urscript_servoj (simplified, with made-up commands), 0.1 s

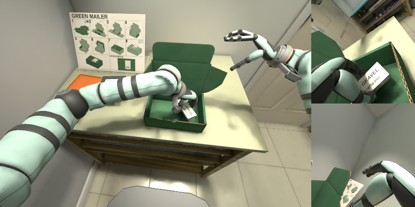R joints 45 48 -7 87 145 -64 -22, 572 -185 1088, 10 86 -49, 46 40 79, 81, tips 12 -11 103, 18 86 105, 3 89 105. L joints 73 28 -59 98 79 -77 41, 485 -72 888, 0 1 -100, -51 86 1, 37, tips 13 -15 104, 18 -64 105, 4 -65 105. Torso joints 212. Base. Head 7 43. Camera 160 7 1327, 60 9 -79, 12 -99 -2
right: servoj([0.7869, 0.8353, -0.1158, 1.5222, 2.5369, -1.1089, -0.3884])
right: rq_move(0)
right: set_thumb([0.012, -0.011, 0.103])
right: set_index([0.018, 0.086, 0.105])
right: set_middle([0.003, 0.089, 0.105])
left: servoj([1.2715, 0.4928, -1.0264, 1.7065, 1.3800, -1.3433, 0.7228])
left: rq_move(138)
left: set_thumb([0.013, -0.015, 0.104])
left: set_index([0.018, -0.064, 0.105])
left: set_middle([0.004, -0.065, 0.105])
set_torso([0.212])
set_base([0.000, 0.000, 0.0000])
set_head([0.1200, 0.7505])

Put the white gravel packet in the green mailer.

right: set_thumb([0.013, -0.011, 0.103])
right: set_index([0.018, 0.089, 0.104])
left: servoj([1.2009, 0.4631, -1.0517, 1.6647, 1.2805, -1.2679, 0.6720])
left: rq_move(185)
left: set_thumb([0.014, -0.025, 0.103])
left: set_index([0.018, -0.056, 0.104])
left: set_middle([0.004, -0.060, 0.104])
